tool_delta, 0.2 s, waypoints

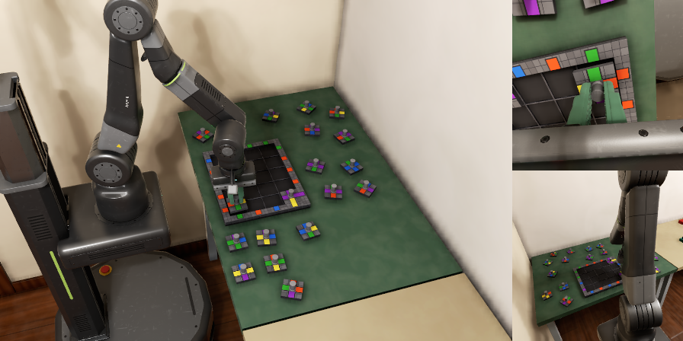R -53 1025 970, 5 100 9, -99 6 -13, 14. Base. Camera 1079, 0 69 73, 100 0 0

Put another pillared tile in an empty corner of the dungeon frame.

R501501508500500500495 B500500500
